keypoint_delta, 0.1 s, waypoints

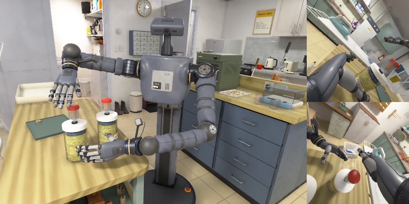R -316 249 728, 0 100 -2, 12 -2 -99, 27, tips 56 104 74, 26 139 103, 4 153 102, -18 142 101, -40 122 86. L -225 384 666, -82 6 57, 57 -2 82, 96, tips 15 20 118, 21 -114 120, 3 -114 121, -13 -115 117, -29 -112 97. Base. Camera 502, 1 31 95, 100 -4 0

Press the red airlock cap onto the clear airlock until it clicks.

R501509505502503490503496481t500499499i501505494m500500500r500500499l500500500 L499500500498500497503500504t501501500i500500500m500500501r500501500l500499499 B500500500
